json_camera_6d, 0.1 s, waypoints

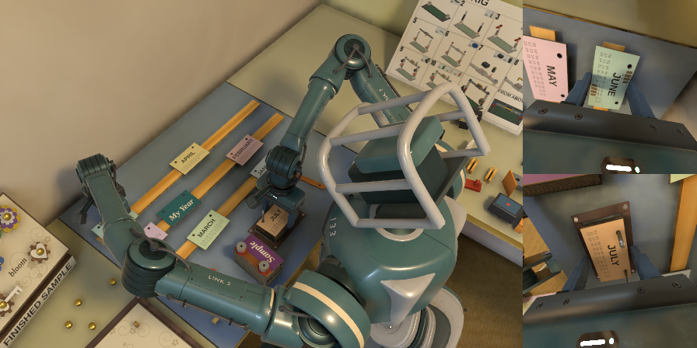R 42 101 1210, -2 61 79, -80 -49 35, 67. L -366 119 1206, -3 61 79, -78 -51 37, 59. Base. Camera 1055, 3 -61 -79
{"right": {"position": [0.042, 0.101, 1.210], "rotation": [-0.603, 0.624, -0.497, -0.797, -0.490, 0.353], "gripper": 0.067}, "left": {"position": [-0.366, 0.119, 1.206], "rotation": [-0.626, 0.605, -0.492, -0.779, -0.509, 0.366], "gripper": 0.059}, "base": [0.000, 0.000, 0.000]}

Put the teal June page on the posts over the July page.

{"right": {"position": [0.031, 0.084, 1.204], "rotation": [-0.602, 0.626, -0.497, -0.798, -0.490, 0.350], "gripper": 0.067}, "left": {"position": [-0.366, 0.119, 1.206], "rotation": [-0.626, 0.605, -0.492, -0.779, -0.509, 0.366], "gripper": 0.058}, "base": [0.000, 0.000, 0.000]}
